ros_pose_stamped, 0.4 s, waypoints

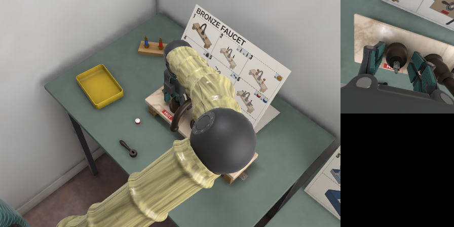R 707 -357 110, 0 0 -100, -50 -87 0, 64. Camera -13 -563 1129, 54 18 -82, 29 -96 -1
pose: {position: {x: 0.7070, y: -0.3565, z: 0.1103}, orientation: {x: 0.966, y: -0.258, z: 0.001, w: 0.001}}
gripper: {position: 0.0644}

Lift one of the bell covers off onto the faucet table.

pose: {position: {x: 0.7060, y: -0.3565, z: 0.1074}, orientation: {x: 0.966, y: -0.259, z: 0.002, w: 0.000}}
